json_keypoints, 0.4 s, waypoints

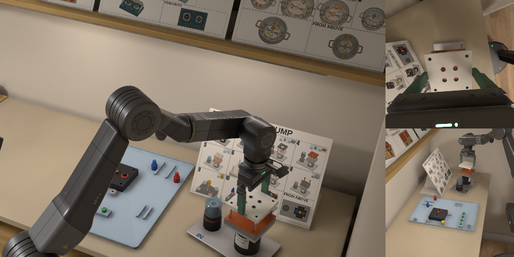R 464 -476 202, -2 -4 -100, -90 44 0, 110. Base. Camera -711 -540 1219, 81 17 -56, 23 -97 4
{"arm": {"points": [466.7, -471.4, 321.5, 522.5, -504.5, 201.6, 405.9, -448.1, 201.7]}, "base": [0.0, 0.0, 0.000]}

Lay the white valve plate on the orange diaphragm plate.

{"arm": {"points": [466.6, -470.8, 311.5, 518.2, -502.0, 191.7, 410.1, -449.8, 191.7]}}
